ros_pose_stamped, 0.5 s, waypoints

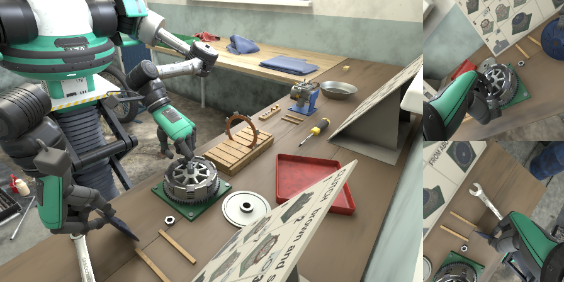R 522 -136 90, 8 67 -74, -1 -74 -67, 0, tips 16 41 123, 17 54 124, 7 45 63, -10 43 56, -22 42 51. L 468 76 61, 3 0 -100, -100 -8 -3, 10, tips 18 -29 107, 18 -64 108, 6 -44 74, -10 -40 66, -22 -39 60. Base. Camera 858 -231 436, -56 63 -54, 75 67 0
right_pose: {position: {x: 0.5222, y: -0.1359, z: 0.0897}, orientation: {x: -0.933, y: 0.016, z: -0.035, w: 0.357}}
right_gripper: {position: 0.0000}
right_thumb: {thumb_x: 0.0155, thumb_y: 0.0412, thumb_z: 0.1234}
right_index: {index_x: 0.0167, index_y: 0.0536, index_z: 0.1240}
right_middle: {middle_x: 0.0067, middle_y: 0.0451, middle_z: 0.0626}
right_ring: {ring_x: -0.0097, ring_y: 0.0428, ring_z: 0.0559}
right_little: {little_x: -0.0219, little_y: 0.0421, little_z: 0.0511}
left_pose: {position: {x: 0.4681, y: 0.0758, z: 0.0612}, orientation: {x: -0.734, y: 0.679, z: -0.013, w: 0.010}}
left_gripper: {position: 0.0099}
left_thumb: {thumb_x: 0.0179, thumb_y: -0.0288, thumb_z: 0.1066}
left_index: {index_x: 0.0176, index_y: -0.0638, index_z: 0.1077}
left_middle: {middle_x: 0.0064, middle_y: -0.0437, middle_z: 0.0739}
left_ring: {ring_x: -0.0099, ring_y: -0.0403, ring_z: 0.0657}
left_little: {little_x: -0.0216, little_y: -0.0390, little_z: 0.0602}
base: {forward: 0.0000, left: 0.0000, turn_left: 0.000}

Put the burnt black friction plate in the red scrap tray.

right_pose: {position: {x: 0.5249, y: -0.1347, z: 0.0881}, orientation: {x: -0.933, y: 0.017, z: -0.034, w: 0.358}}
right_thumb: {thumb_x: 0.0170, thumb_y: 0.0481, thumb_z: 0.1214}
right_index: {index_x: 0.0177, index_y: 0.0478, index_z: 0.1218}
right_middle: {middle_x: 0.0066, middle_y: 0.0452, middle_z: 0.0632}
right_ring: {ring_x: -0.0098, ring_y: 0.0431, ring_z: 0.0558}
right_little: {little_x: -0.0214, little_y: 0.0413, little_z: 0.0511}
left_pose: {position: {x: 0.4651, y: 0.0731, z: 0.0612}, orientation: {x: -0.809, y: 0.588, z: -0.006, w: 0.000}}
left_gripper: {position: 0.0111}
left_thumb: {thumb_x: 0.0170, thumb_y: -0.0283, thumb_z: 0.1065}
left_index: {index_x: 0.0178, index_y: -0.0654, index_z: 0.1077}
left_middle: {middle_x: 0.0064, middle_y: -0.0434, middle_z: 0.0740}
left_ring: {ring_x: -0.0100, ring_y: -0.0405, ring_z: 0.0648}
left_little: {little_x: -0.0212, little_y: -0.0383, little_z: 0.0597}
base: {forward: -0.0001, left: 0.0003, turn_left: 0.000}
